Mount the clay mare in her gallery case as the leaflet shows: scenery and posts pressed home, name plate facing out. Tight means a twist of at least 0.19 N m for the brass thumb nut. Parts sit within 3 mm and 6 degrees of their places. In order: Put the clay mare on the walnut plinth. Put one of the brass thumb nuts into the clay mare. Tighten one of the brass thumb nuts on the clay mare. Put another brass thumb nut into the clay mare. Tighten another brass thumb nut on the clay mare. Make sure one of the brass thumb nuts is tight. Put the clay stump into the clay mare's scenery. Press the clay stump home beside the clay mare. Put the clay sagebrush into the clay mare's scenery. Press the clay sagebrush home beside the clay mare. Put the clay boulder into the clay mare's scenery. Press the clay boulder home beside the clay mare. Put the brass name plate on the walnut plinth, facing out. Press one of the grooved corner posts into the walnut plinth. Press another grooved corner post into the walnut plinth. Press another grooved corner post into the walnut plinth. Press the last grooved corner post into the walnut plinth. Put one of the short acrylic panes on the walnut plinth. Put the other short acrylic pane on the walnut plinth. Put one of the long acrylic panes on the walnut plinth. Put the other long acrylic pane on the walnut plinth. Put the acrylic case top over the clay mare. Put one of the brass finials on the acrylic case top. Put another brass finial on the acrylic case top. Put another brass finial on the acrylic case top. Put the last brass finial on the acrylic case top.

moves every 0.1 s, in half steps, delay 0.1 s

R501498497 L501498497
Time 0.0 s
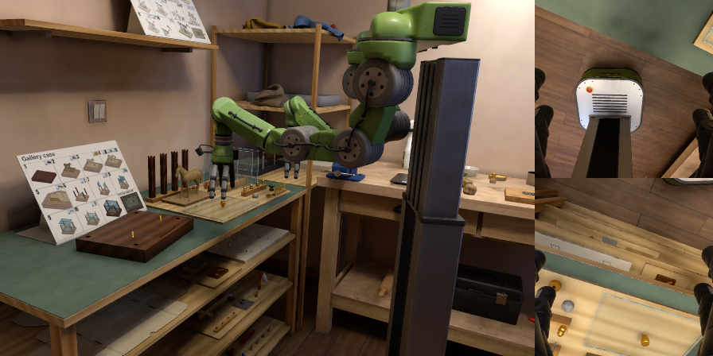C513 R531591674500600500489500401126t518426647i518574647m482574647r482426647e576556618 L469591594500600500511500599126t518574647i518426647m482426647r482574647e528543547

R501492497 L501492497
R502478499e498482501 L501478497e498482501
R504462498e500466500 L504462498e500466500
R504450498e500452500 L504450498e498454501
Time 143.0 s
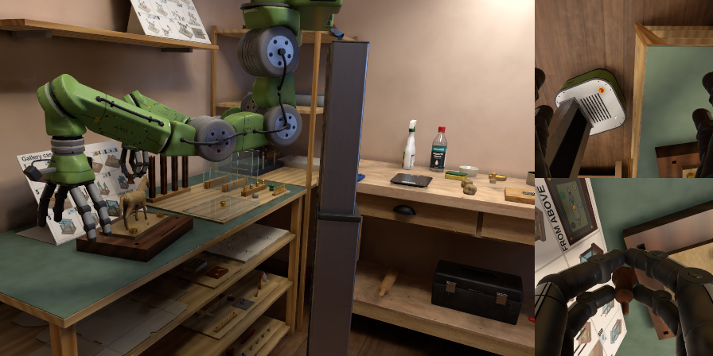C513 R385590629499600490588496452000t518495646i518508646m482515646r482484646e460546621 L407576457501600500412500548126t518574647i518426647m482426647r482574647e472534494

R482500437504436504500i500496499
R484502436504436504500
R488506435504436503500i500496498
R489508434502434504500i500496498
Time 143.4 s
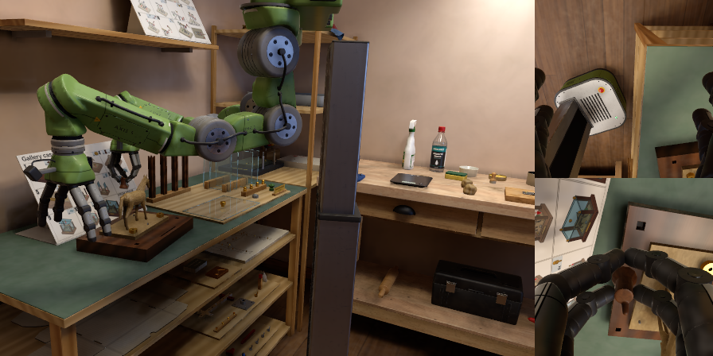C513 R381590616500600493600500497000t518495646i518508646m482515646r482484646e457544615 L407576457501600500412500548126t518574647i518426647m482426647r482574647e472534494

R491512433502434504500
R493514432504436503500
R496516428504436503500
R497518428502436504500
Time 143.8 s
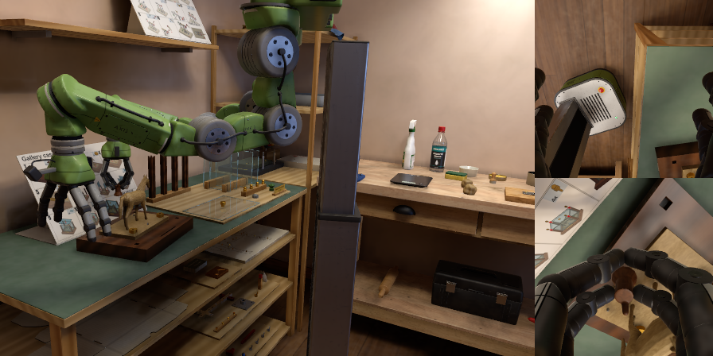C513 R379594599502600497587500549000t518494646i518507646m482515646r482484646e455542606 L407576457501600500412500548126t518574647i518426647m482426647r482574647e472534494

R500522424502436504500
R501524421502436504500
R503528420502438504500i500497499
R505528420501440502500
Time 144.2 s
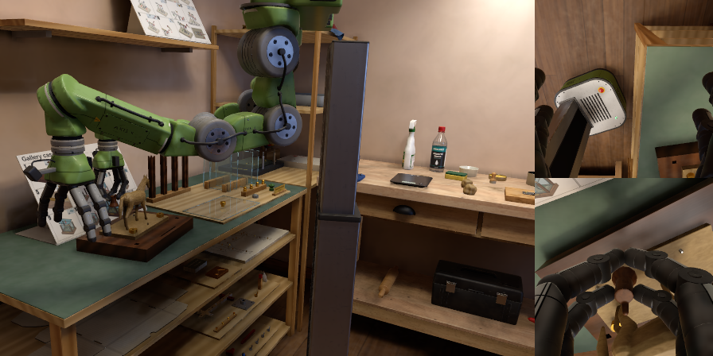C513 R379599583501600499556500583000t518494646i518507646m482515646r482484646e454541598 L407576457501600500412500548126t518574647i518426647m482426647r482574647e472534494

R506528428501450502500
R506522441501462502500
R507516461499474503500
R506510477498484501500
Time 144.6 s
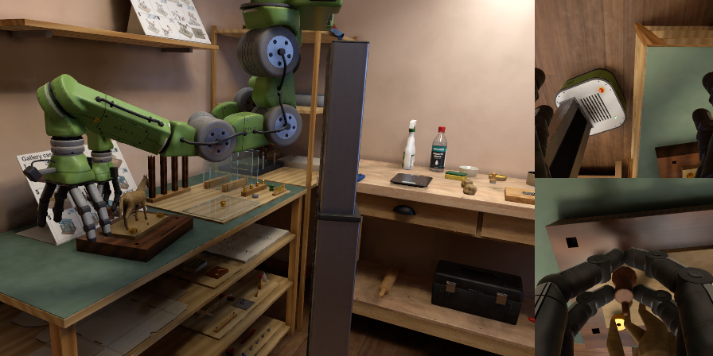C513 R380604571501600501531499595000t518494646i518508646m482515646r482484646e454540593 L407576457501600500412500548126t518574647i518426647m482426647r482574647e472534494

R504504491
hold
hold
hold
hold
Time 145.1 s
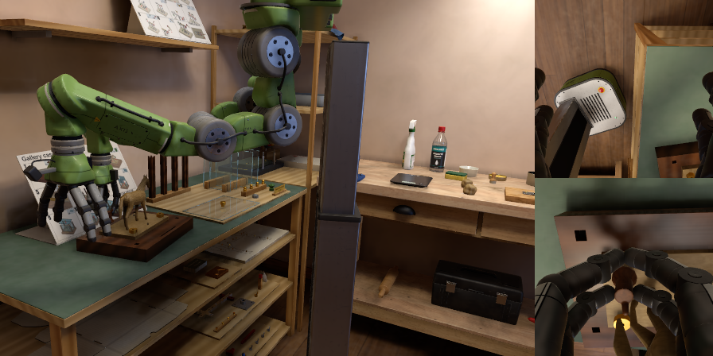C513 R380605569501600500527500596000t518494646i518508646m482515646r482484646e454540592 L407576457501600500412500548126t518574647i518426647m482426647r482574647e472534494

hold
R504498504
hold
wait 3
R504502503
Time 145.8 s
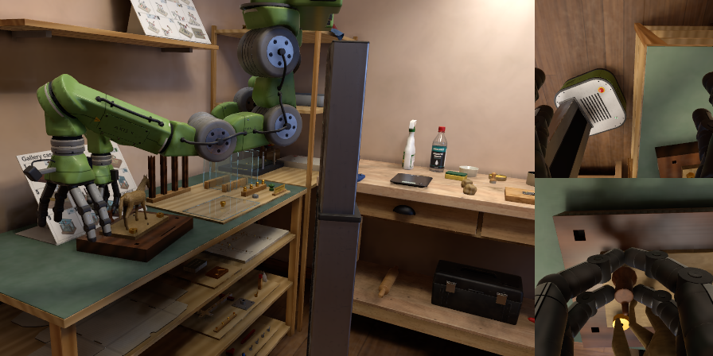C513 R380605569501600500527500596000t518494646i518508646m482515646r482484646e454541592 L407576457501600500412500548126t518574647i518426647m482426647r482574647e472534494

R504508503499500498500
R504510503497500499500
R504510503497500499500
R504510503
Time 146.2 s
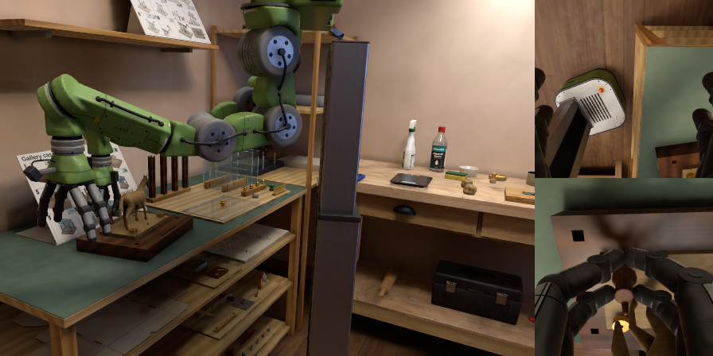C513 R380607569501600499527500596000t518494646i518508646m482515646r482484646e454541592 L407576457501600500412500548126t518574647i518426647m482426647r482574647e472534494

R502510504
R502508504
R503508501
R503508501
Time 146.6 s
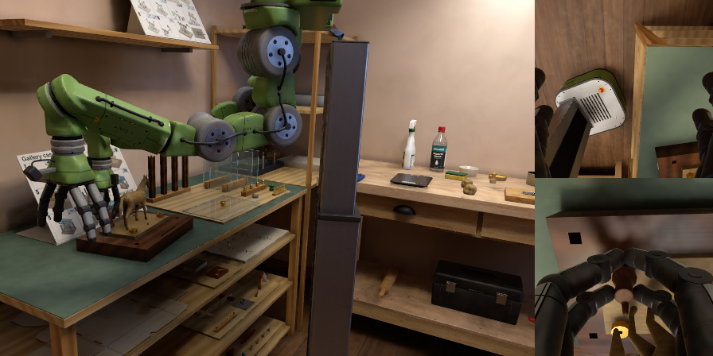C513 R380609569502600499527501596000t518494646i518508646m482515646r482484646e454541592 L407576457501600500412500548126t518574647i518426647m482426647r482574647e472534494

R503506501
hold
Ri500496498
R504500503m500496499
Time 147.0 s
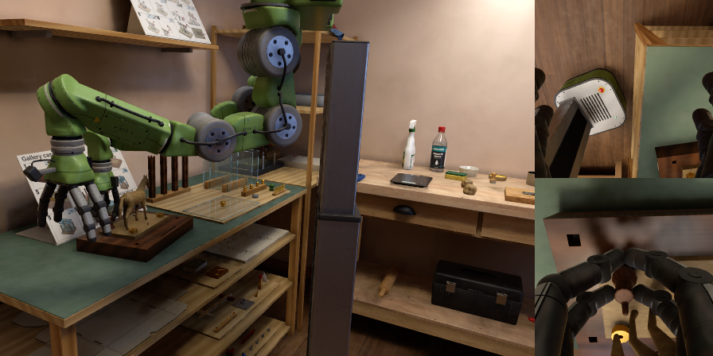C513 R380611569502600499527501596000t518494646i518508646m482515646r482484646e453541592 L407576457501600500412500548126t518574647i518426647m482426647r482574647e472534494

hold
hold
hold
Rt500500499i500498499m500497499r500503499
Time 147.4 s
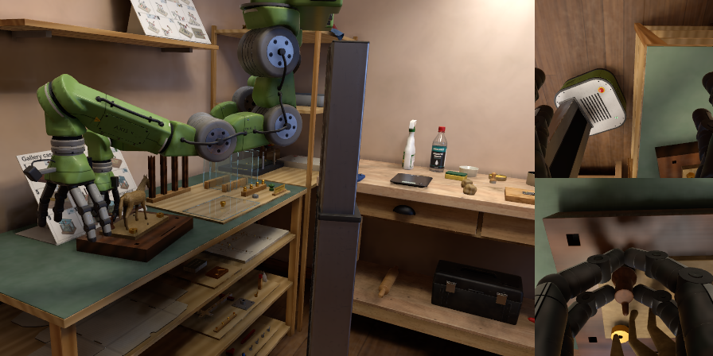C513 R381611569502600499527501596000t518494646i518507646m482515646r482484646e454541592 L407576457501600500412500548126t518574647i518426647m482426647r482574647e472534494

Rt500494500i500504500m500500499r500501500
Rt500489500i500510500m500503500r500498500
Rt500489501i500511501m500503501r500497501
Rm500503501
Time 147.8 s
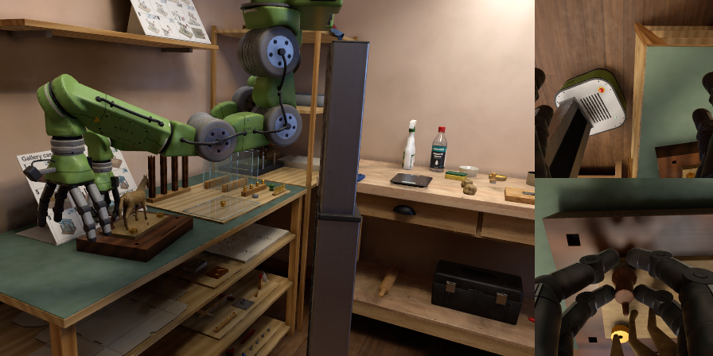C513 R381611569502600499527501596014t518485646i518515646m482517646r482483646e454541592 L407576457501600500412500548126t518574647i518426647m482426647r482574647e472534494

Rr500498500
Rm500501500
hold
R503492501
R503482501
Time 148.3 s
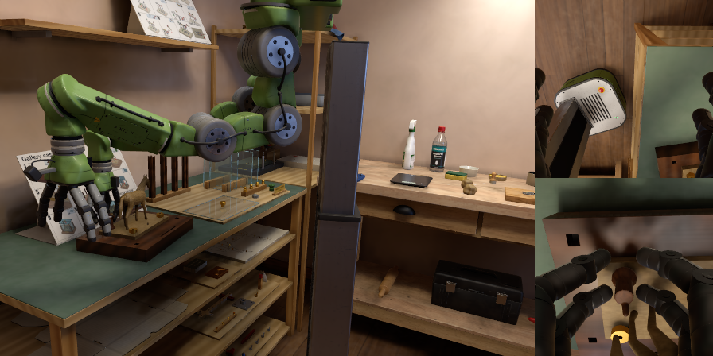C513 R381611569502600499527501596020t518482647i518518647m482519647r482481646e454541592 L407576457501600500412500548126t518574647i518426647m482426647r482574647e472534494

R503476501
R502476504
R504482503
hold
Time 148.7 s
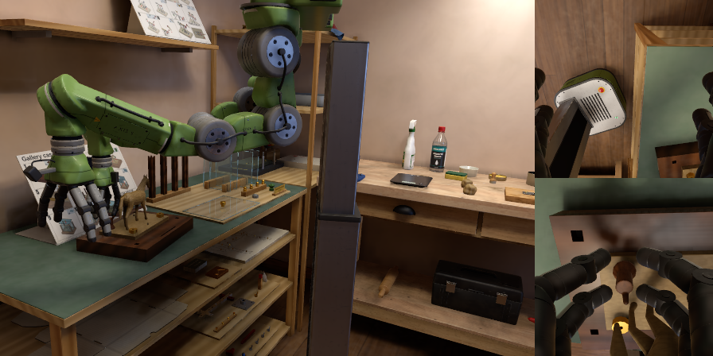C513 R380607569501600498527501596020t518482647i518518647m482519647r482481646e454541592 L407576457501600500412500548126t518574647i518426647m482426647r482574647e472534494

hold
Rt500502500i500499500m500499500r500501500
Rt500506500i500495500m500495500r500505500
hold
Rt500506500i500495500m500495500r500505500
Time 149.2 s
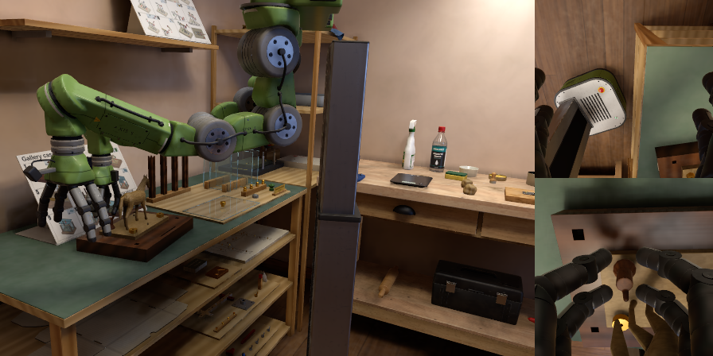C513 R381606569502600499527501596015t518486647i518516647m482516647r482483647e454541592 L407576457501600500412500548126t518574647i518426647m482426647r482574647e472534494

Rt500506500i500495500m500495500r500505500
Rt500506500i500495500m500495500r500505500
Rt500506500i500495500m500495500r500505500
Ri500495500m500495500r500505500
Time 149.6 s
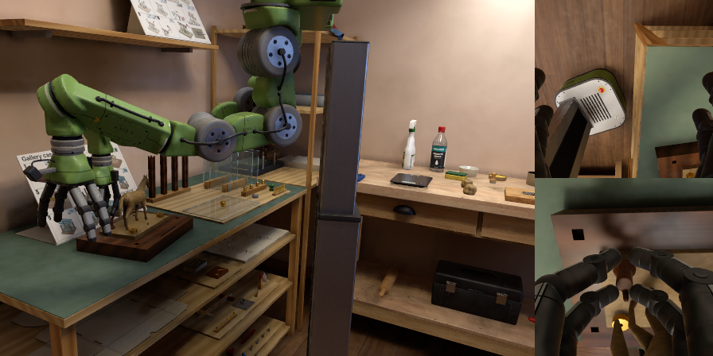C513 R381606569502600499527501596003t518492647i518511647m482512647r482488647e454541592 L407576457501600500412500548126t518574647i518426647m482426647r482574647e472534494

Ri500495500m500495500r500505500
Ri500495500m500495500r500505500
Rt500506497i500491496m500493497r500507497
Rt500505498i500493497m500495498r500505498
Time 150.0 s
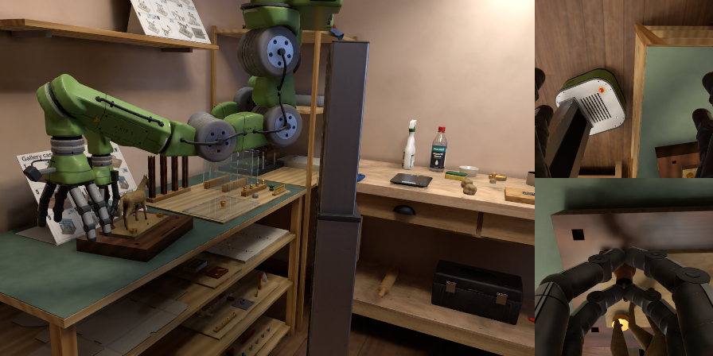C513 R381606569502600499527501596000t518495647i518507648m482506647r482493647e454541592 L407576457501600500412500548126t518574647i518426647m482426647r482574647e472534494

Ri500495497r500504498
Ri500494497m500495498r500505498
R501502502r500504498
R501506502
R503508501i500494498
R504510503t500504498r500505498
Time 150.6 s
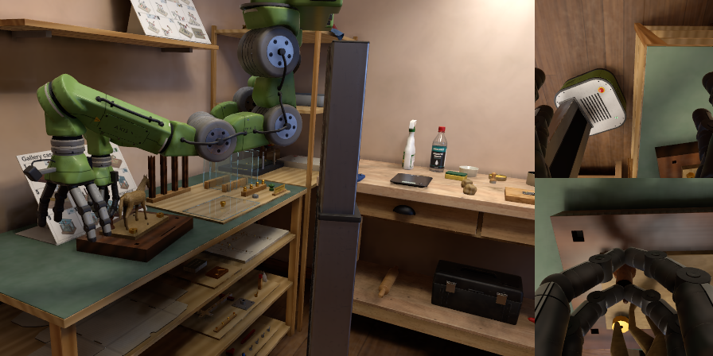C513 R380607569502600499527501596000t518495647i518507647m482506646r482493647e454540592 L407576457500600500412500548126t518574647i518426647m482426647r482574647e472534494

R504514503t500503498
R503518501i500494497m500496498
R505522502
R506524504i500495497r500504498
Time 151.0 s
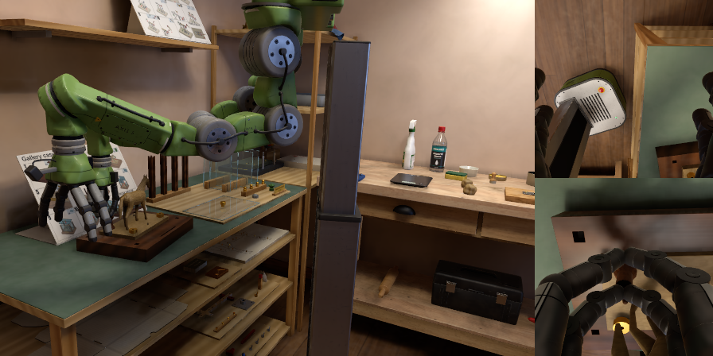C513 R380607569502600498527501596000t518495647i518507647m482506646r482494646e453540592 L408576457500600500412500548126t518574647i518426647m482426647r482574647e472534494

R504528504
R504530504500500500500
R501500502
hold
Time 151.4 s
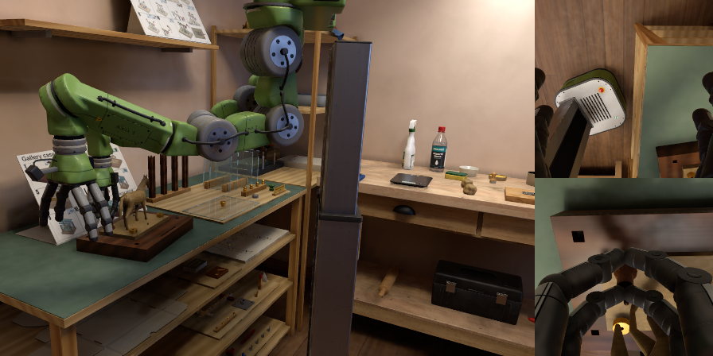C513 R381607569502600498526501596000t518495647i518507646m482506645r482493645e452539592 L408576457500600500412500548126t518574647i518426647m482426647r482574647e472534494

Rt500503498
Ri500496498
Rm500497499
hold
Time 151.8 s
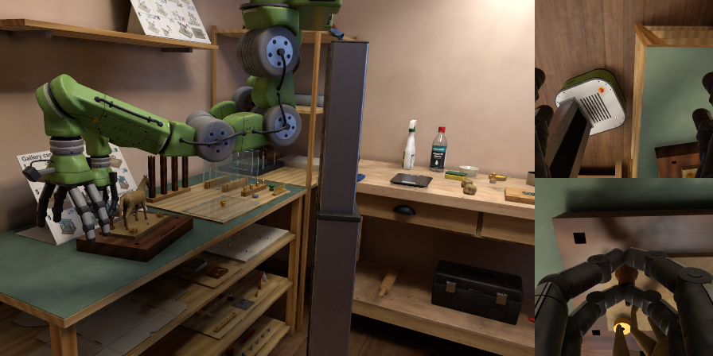C513 R380607569502600498526501596000t518495646i518507646m482506645r482493646e453540592 L407576457501600500412500548126t518574647i518426647m482426647r482574647e472534494

R508494503t500502499
R506478504r500503499
R503468510t500500499i500498499m500499499r500501499
R504470522t500491500i500507500m500508500r500493500
